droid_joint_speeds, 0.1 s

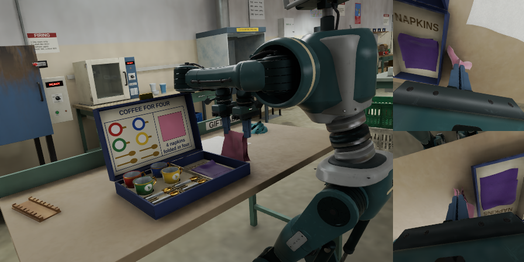R joints 91 16 -100 111 -92 80 -84, 346 3 138, -1 0 -100, 2 100 0, 2. L joints 90 13 -99 85 -86 83 70, 457 2 140, -5 0 -100, -2 -100 0, 2. Torso joints 418. Base. Camera -374 876 449, 74 -63 -24, -66 -75 -10

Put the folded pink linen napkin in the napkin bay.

[0.00, -0.02, 0.00, -0.01, 0.00, 0.01, 0.01, 1.00, 0.00, 0.02, 0.00, 0.02, 0.00, -0.01, 0.00, 0.99, 0.000, -0.005, 0.142, 0.00]
